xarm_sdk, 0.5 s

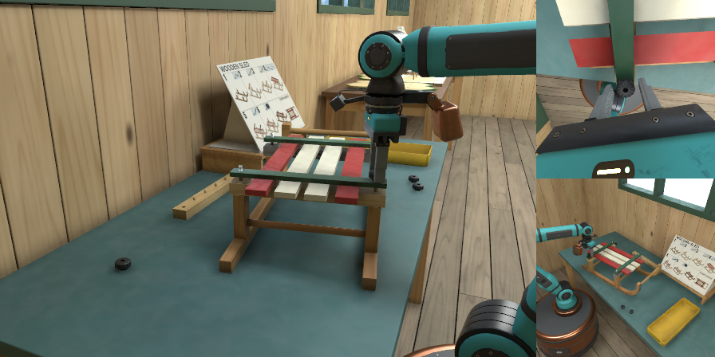R 314 -79 196, 0 0 -100, 23 -97 0, 44. Camera 275 813 482, 27 -91 -33, -96 -28 0
arm.set_servo_cartesian([314.2, -78.6, 196.4, 179.9, 0.0, 13.4])
arm.set_gripper_position(338)

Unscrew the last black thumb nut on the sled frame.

arm.set_servo_cartesian([313.8, -78.3, 196.5, 179.9, 0.0, 20.0])
arm.set_gripper_position(0)
